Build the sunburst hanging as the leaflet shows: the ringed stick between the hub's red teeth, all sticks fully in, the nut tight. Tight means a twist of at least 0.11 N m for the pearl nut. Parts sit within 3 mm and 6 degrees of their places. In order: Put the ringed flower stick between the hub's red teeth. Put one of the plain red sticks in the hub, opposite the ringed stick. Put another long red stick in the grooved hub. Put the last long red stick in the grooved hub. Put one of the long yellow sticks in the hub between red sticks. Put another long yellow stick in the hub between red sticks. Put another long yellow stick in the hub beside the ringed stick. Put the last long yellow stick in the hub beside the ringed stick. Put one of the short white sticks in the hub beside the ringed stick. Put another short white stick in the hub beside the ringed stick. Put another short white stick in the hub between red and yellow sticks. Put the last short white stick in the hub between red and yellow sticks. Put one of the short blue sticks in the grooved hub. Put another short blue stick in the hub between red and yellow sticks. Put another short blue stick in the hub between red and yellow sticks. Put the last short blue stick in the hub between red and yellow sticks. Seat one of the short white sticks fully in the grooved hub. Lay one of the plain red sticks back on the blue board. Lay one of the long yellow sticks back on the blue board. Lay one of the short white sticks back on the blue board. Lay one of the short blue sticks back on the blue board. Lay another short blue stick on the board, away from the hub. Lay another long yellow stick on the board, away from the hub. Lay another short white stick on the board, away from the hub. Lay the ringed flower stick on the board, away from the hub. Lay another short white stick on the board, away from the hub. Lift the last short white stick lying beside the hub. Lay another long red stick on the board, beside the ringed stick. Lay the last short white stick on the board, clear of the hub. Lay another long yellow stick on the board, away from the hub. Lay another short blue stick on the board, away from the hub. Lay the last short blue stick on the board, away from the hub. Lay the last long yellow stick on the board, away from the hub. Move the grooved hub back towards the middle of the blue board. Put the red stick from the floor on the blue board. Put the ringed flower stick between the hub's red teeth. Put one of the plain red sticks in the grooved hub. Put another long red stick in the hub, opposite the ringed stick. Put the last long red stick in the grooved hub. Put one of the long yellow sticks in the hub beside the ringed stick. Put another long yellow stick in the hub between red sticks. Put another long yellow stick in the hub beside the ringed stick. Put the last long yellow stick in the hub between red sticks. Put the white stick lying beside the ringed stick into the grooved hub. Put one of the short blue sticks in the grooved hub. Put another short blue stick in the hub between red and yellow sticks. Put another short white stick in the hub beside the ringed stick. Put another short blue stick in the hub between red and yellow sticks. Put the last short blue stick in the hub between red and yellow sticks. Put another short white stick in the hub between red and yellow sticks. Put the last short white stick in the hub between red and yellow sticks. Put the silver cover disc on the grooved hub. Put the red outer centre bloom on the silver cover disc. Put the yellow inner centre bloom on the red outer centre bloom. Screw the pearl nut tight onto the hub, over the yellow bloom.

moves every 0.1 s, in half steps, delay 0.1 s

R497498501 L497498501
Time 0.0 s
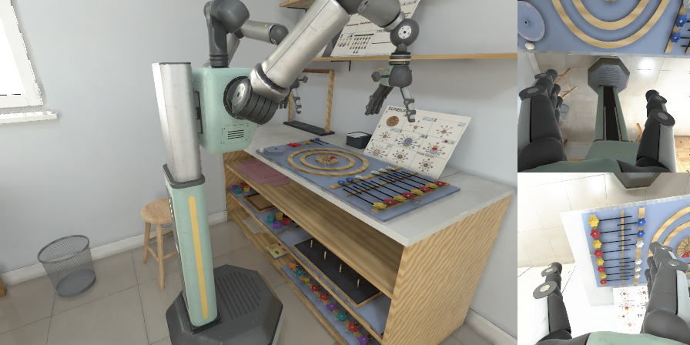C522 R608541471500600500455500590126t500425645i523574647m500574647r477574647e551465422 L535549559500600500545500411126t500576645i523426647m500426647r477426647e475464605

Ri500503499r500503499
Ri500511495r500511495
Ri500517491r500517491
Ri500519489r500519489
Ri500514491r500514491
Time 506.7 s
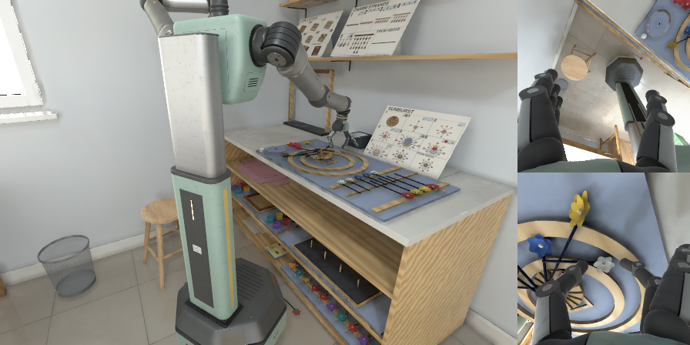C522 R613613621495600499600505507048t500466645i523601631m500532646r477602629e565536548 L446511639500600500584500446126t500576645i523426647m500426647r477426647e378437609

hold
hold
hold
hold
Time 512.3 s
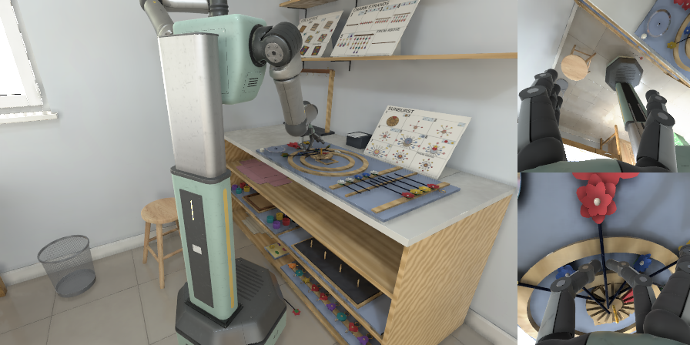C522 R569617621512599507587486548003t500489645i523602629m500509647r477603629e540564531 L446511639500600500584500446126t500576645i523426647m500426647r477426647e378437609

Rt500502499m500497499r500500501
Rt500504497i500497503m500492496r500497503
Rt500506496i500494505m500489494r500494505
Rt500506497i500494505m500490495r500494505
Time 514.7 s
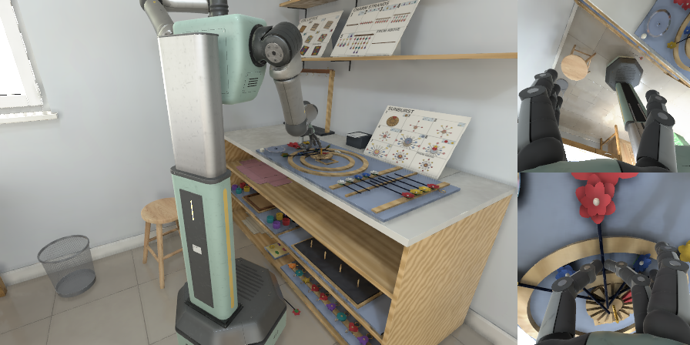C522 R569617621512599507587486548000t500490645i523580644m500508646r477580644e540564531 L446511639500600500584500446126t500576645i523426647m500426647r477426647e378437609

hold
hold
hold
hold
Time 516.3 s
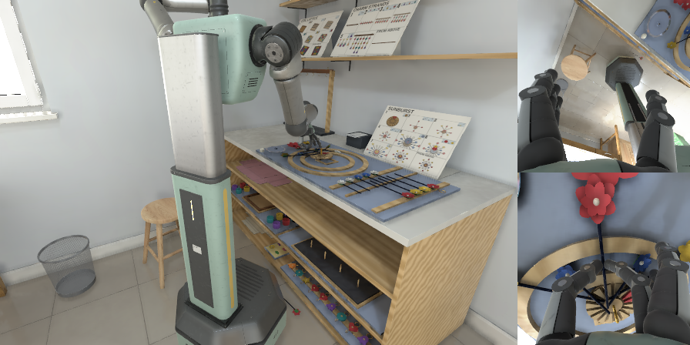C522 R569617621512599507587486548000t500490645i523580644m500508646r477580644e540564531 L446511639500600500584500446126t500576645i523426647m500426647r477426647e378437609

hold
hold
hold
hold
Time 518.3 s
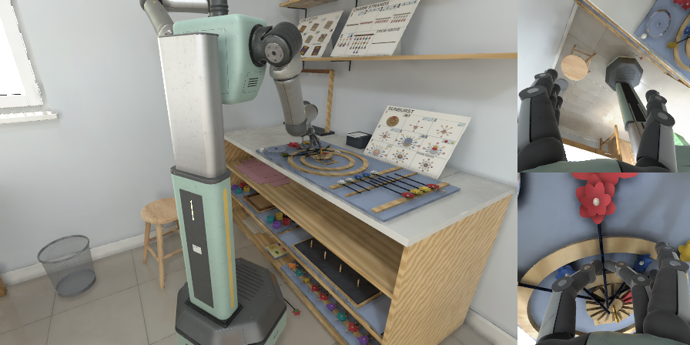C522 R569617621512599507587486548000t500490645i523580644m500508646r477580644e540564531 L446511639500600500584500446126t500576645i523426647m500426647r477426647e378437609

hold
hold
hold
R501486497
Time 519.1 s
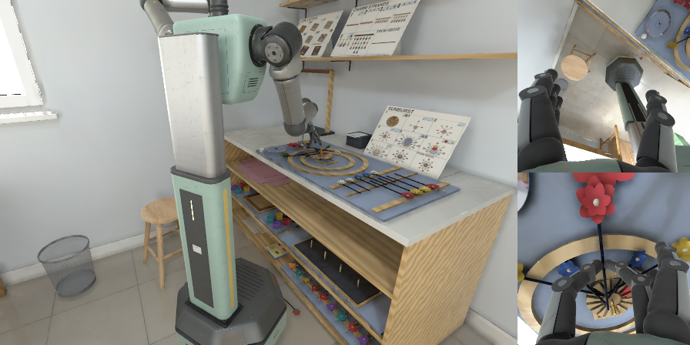C522 R569611621512599507587486548000t500490645i523580644m500508646r477580644e538564533 L446511639500600500584500446126t500576645i523426647m500426647r477426647e378437609

R510454488500510500500
R522462477501518502500
R533472467501526502500
R543486458501536502500
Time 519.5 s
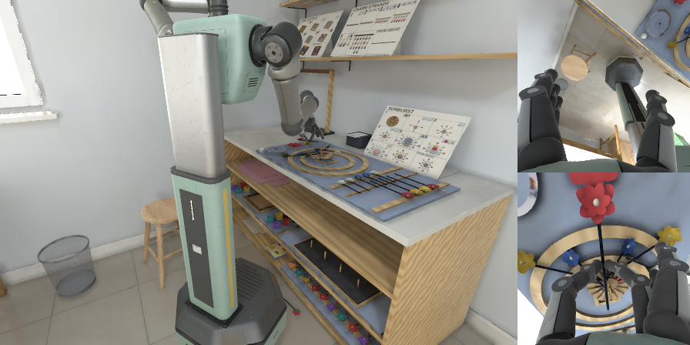C522 R572602618512599507591486539000t500490645i523580644m500508646r477580644e536564532 L446511639500600500584500446126t500576645i523426647m500426647r477426647e378437609

R554496448501544502500
R566498437501554502500
R577498427503564501500
R585500420503570501500
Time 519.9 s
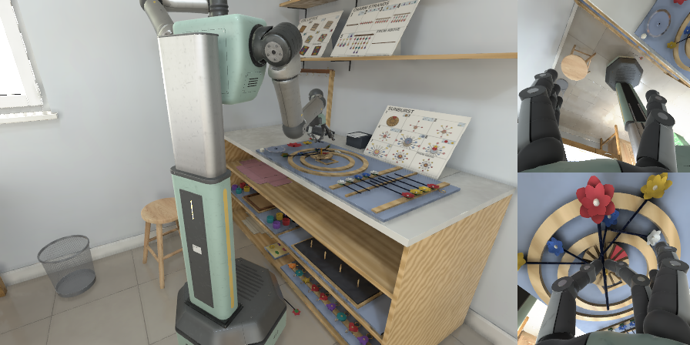C522 R587601604512599503599488496000t500490645i523580644m500508646r477580644e539567526 L446511639500600500584500446126t500576645i523426647m500426647r477426647e378437609

R590500416503574501500
R590500413504576500500e531504468
R590500413504576498500
R591498415504574498500
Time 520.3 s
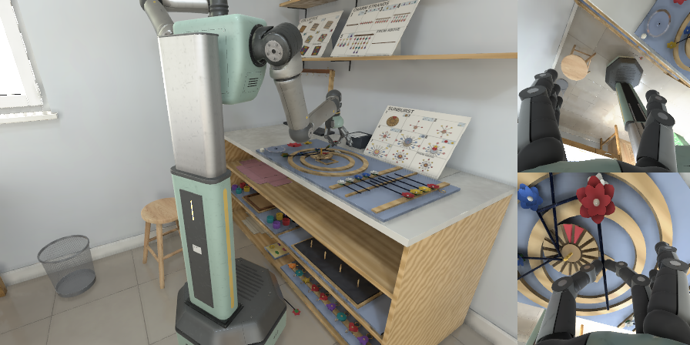C522 R605601588512599500585490448000t500490645i523580644m500508646r477580644e545568518 L446511639500600500584500446126t500576645i523426647m500426647r477426647e378437609

R591498415504574498500
R589500414503574496500
R590500413503576496500
R591498415503576496500
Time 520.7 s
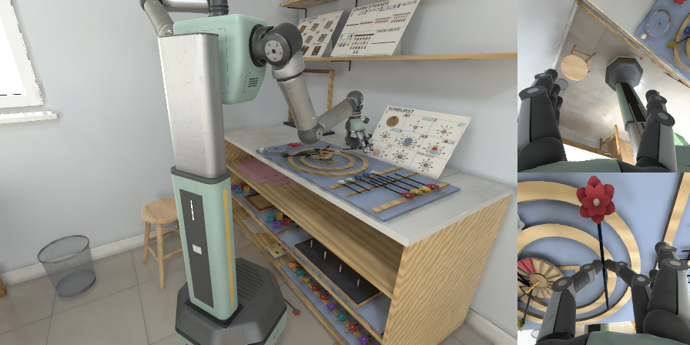C522 R625601569512599496543491410000t500490645i523580644m500508646r477580644e555567511 L447511639500600500584500446126t500576645i523426647m500426647r477426647e378437609

R591498415502576495500
R590498416500576496500
R588498417500574496500
R588498417499574494500
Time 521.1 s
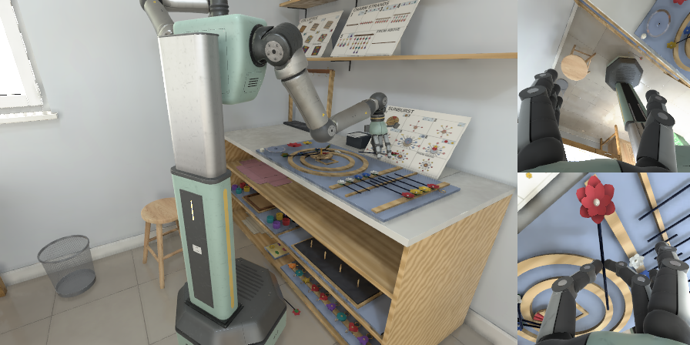C522 R647601548509599490479492402000t500490645i523580644m500508646r477580644e567561506 L447511639500600500584500446126t500576645i523426647m500426647r477426647e378437609

R590498416499574494500
R582498422499568494500
R576500430499564494500
R564514440498554496500
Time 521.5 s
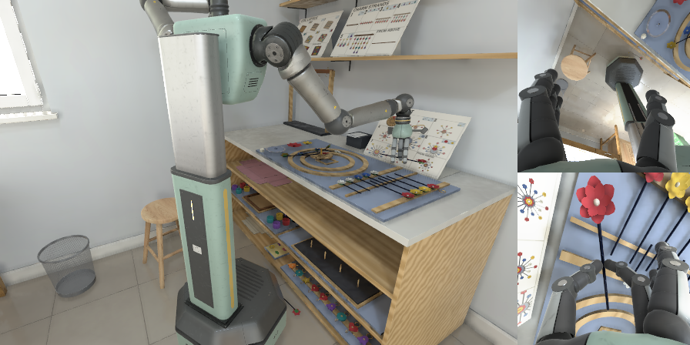C522 R664601533507599486437494423000t500490645i523580644m500508646r477580644e579551505 L447511639500600500584500446126t500576645i523426647m500426647r477426647e378437609

R553530450498544496500e544450511
R541544461498536496500e536454513
R529550469501526497500e535450520
R516542483501516497500e528454524
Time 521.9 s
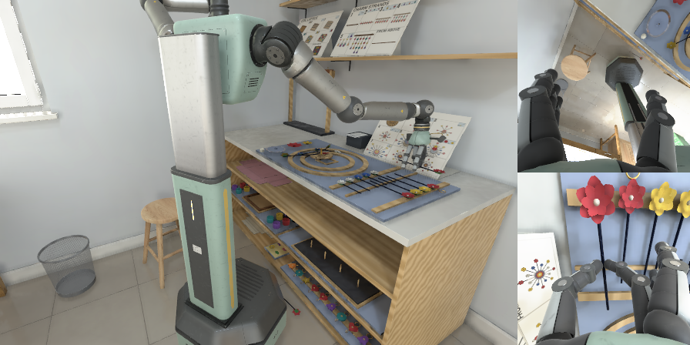C522 R675609523503599484415494448000t500490645i523580644m500508646r477580644e588540508 L447511639500600500584500446126t500576645i523426647m500426647r477426647e378437609

R507528492499508498500e520466517
R499512498e509484509
R497502499
hold
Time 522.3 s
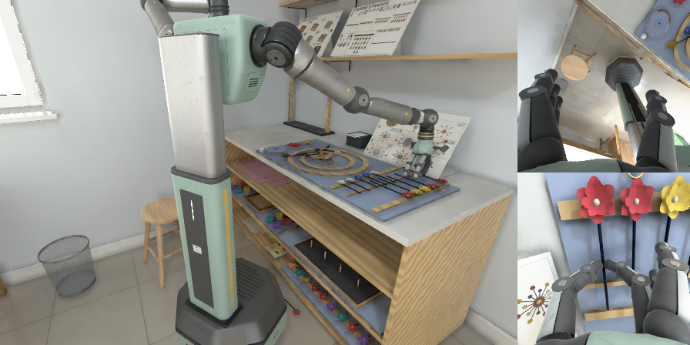C522 R677615521503599484412494453000t500490645i523580644m500508646r477580644e591536510 L447511639500600500584500446126t500576645i523426647m500426647r477426647e378437609

hold
R497496499
hold
R496496500
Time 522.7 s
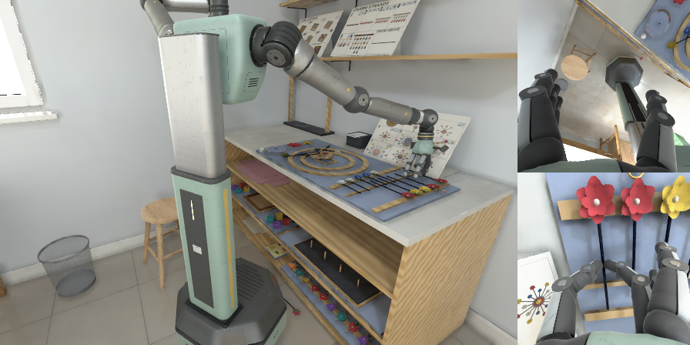C522 R677615521503599484412495452000t500490645i523580644m500508646r477580644e591536510 L447511639500600500584500446126t500576645i523426647m500426647r477426647e378437609

hold
R495496498
hold
hold
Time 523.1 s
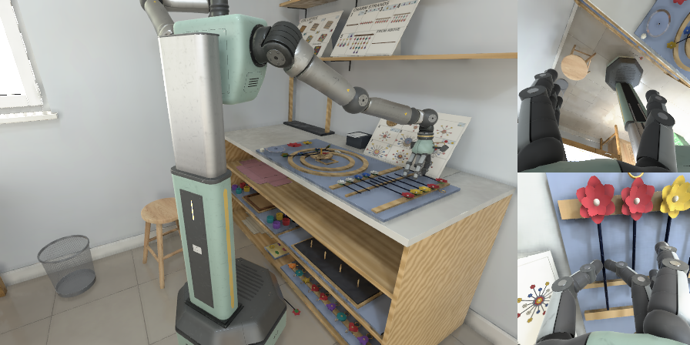C522 R677615521503599484412495452000t500490645i523580644m500508646r477580644e590537510 L447511639500600500584500446126t500576645i523426647m500426647r477426647e378437609

hold
hold
hold
hold
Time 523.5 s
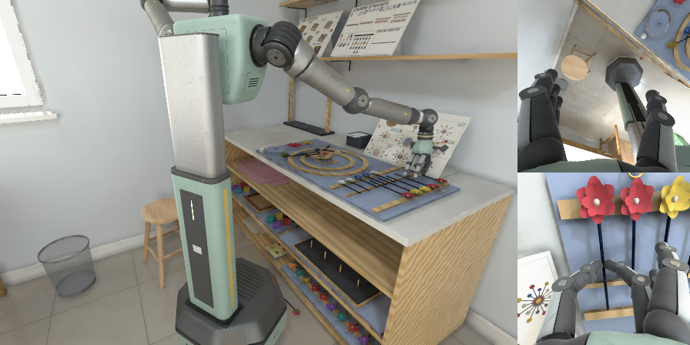C522 R677615521503599484412495452000t500490645i523580644m500508646r477580644e590537510 L447511639500600500584500446126t500576645i523426647m500426647r477426647e378437609

hold
hold
hold
hold
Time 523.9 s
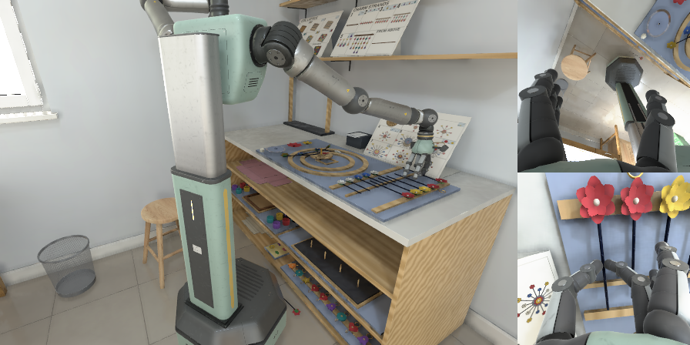C522 R677615521503599484412495452000t500490645i523580644m500508646r477580644e590537510 L447511639500600500584500446126t500576645i523426647m500426647r477426647e378437609

hold
hold
hold
hold
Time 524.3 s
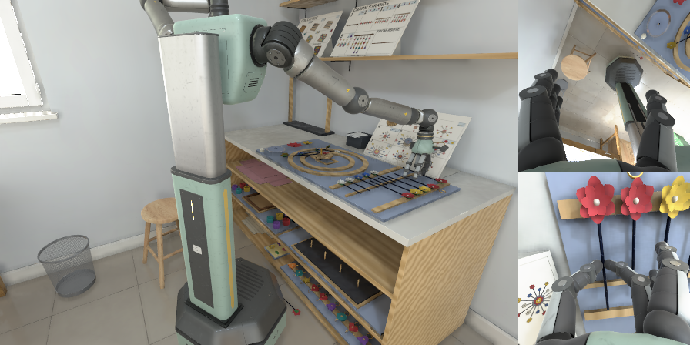C522 R677615521503599484412495452000t500490645i523580644m500508646r477580644e590537510 L447511639500600500584500446126t500576645i523426647m500426647r477426647e378437609

hold
hold
hold
R496504500496502497500
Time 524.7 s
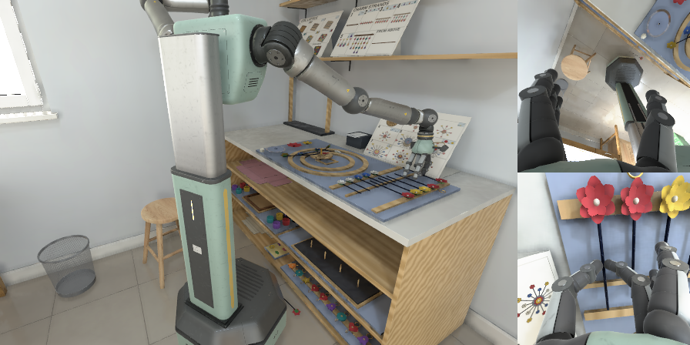C522 R677615521503599484412495452000t500490645i523580644m500508646r477580644e590537510 L447511639500600500584500446126t500576645i523426647m500426647r477426647e378437609

R494510501493502495500
R494512501493502495500
R496510500
R497506499
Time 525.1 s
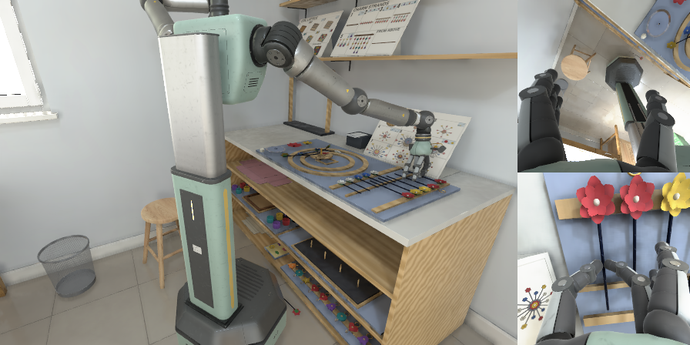C522 R677618522505598479411495454000t500490645i523580644m500508646r477580644e590537511 L447511639500600500584500446126t500576645i523426647m500426647r477426647e378437609

R496502497
hold
hold
hold
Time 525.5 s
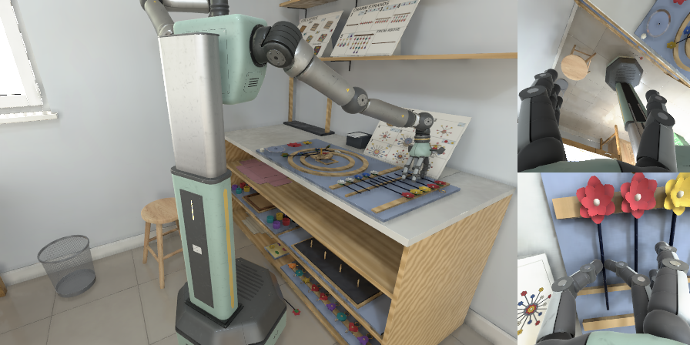C522 R677618521505598479411495454000t500490645i523580644m500508646r477580644e590537511 L447511639500600500584500446126t500576645i523426647m500426647r477426647e378437609

hold
hold
hold
hold
